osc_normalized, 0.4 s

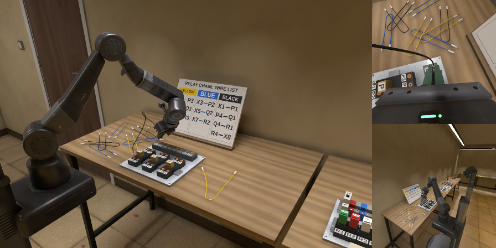R 552 -144 78, 11 63 -77, 98 -18 0, 5. Base. Camera -372 -1022 677, 73 56 -39, 59 -80 -5

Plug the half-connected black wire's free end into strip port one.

[-0.008, 0.000, -0.046, 0.000, 0.000, 0.000, 1.00, 0.000, 0.000, 0.000]
